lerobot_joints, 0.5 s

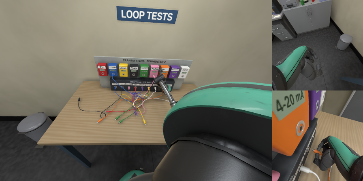R joints 10 33 26 82 -8 -90 114, 378 -675 41, 39 -21 -90, -69 -71 -14, 1, tips 18 35 106, 19 56 108, 7 45 62, -10 43 56, -22 42 51. L joints 75 99 -81 113 64 -52 91, 459 464 176, 26 -37 -89, -56 -81 18, 10, tips 17 -30 106, 18 -65 108, 6 -43 74, -10 -40 66, -22 -39 59. Torso joints 293. Base. Head -43 37. Camera 97 -59 558, 54 -54 -64, -68 -73 5
{"right_j1.pos": 9.7, "right_j2.pos": 32.9, "right_j3.pos": 26.5, "right_j4.pos": 82.4, "right_j5.pos": -8.2, "right_j6.pos": -90.0, "right_j7.pos": 113.7, "right_grip.pos": 1, "right_thumb_x.pos": 17.9, "right_thumb_y.pos": 34.7, "right_thumb_z.pos": 105.7, "right_index_x.pos": 18.8, "right_index_y.pos": 56.3, "right_index_z.pos": 107.6, "right_middle_x.pos": 6.8, "right_middle_y.pos": 45.1, "right_middle_z.pos": 62.4, "right_ring_x.pos": -10.1, "right_ring_y.pos": 43.1, "right_ring_z.pos": 55.7, "right_little_x.pos": -21.7, "right_little_y.pos": 41.5, "right_little_z.pos": 50.9, "left_j1.pos": 74.7, "left_j2.pos": 98.5, "left_j3.pos": -81.0, "left_j4.pos": 113.3, "left_j5.pos": 64.1, "left_j6.pos": -51.7, "left_j7.pos": 91.4, "left_grip.pos": 10, "left_thumb_x.pos": 17.0, "left_thumb_y.pos": -29.7, "left_thumb_z.pos": 106.1, "left_index_x.pos": 17.6, "left_index_y.pos": -65.0, "left_index_z.pos": 107.9, "left_middle_x.pos": 6.1, "left_middle_y.pos": -43.5, "left_middle_z.pos": 74.5, "left_ring_x.pos": -9.8, "left_ring_y.pos": -40.4, "left_ring_z.pos": 65.7, "left_little_x.pos": -21.7, "left_little_y.pos": -39.4, "left_little_z.pos": 59.3, "t1.pos": 293.4, "forward.pos": 0.0, "left.pos": 0.0, "turn_left.pos": 0.0, "pan.pos": -42.7, "tilt.pos": 36.8}

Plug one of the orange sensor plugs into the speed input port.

{"right_j1.pos": 9.9, "right_j2.pos": 34.2, "right_j3.pos": 26.4, "right_j4.pos": 80.7, "right_j5.pos": -5.7, "right_j6.pos": -87.4, "right_j7.pos": 109.0, "right_grip.pos": 0, "right_thumb_x.pos": 18.7, "right_thumb_y.pos": 41.6, "right_thumb_z.pos": 102.7, "right_index_x.pos": 20.1, "right_index_y.pos": 49.4, "right_index_z.pos": 103.6, "right_middle_x.pos": 6.8, "right_middle_y.pos": 45.0, "right_middle_z.pos": 62.9, "right_ring_x.pos": -10.2, "right_ring_y.pos": 43.2, "right_ring_z.pos": 55.3, "right_little_x.pos": -21.8, "right_little_y.pos": 42.1, "right_little_z.pos": 50.6, "left_j1.pos": 74.7, "left_j2.pos": 98.5, "left_j3.pos": -81.0, "left_j4.pos": 113.3, "left_j5.pos": 64.2, "left_j6.pos": -51.7, "left_j7.pos": 91.4, "left_grip.pos": 10, "left_thumb_x.pos": 17.0, "left_thumb_y.pos": -29.6, "left_thumb_z.pos": 106.1, "left_index_x.pos": 17.6, "left_index_y.pos": -64.5, "left_index_z.pos": 108.3, "left_middle_x.pos": 6.0, "left_middle_y.pos": -44.2, "left_middle_z.pos": 74.2, "left_ring_x.pos": -10.3, "left_ring_y.pos": -40.4, "left_ring_z.pos": 66.0, "left_little_x.pos": -21.5, "left_little_y.pos": -39.9, "left_little_z.pos": 58.8, "t1.pos": 293.4, "forward.pos": -0.1, "left.pos": 0.1, "turn_left.pos": 0.0, "pan.pos": -42.6, "tilt.pos": 36.8}
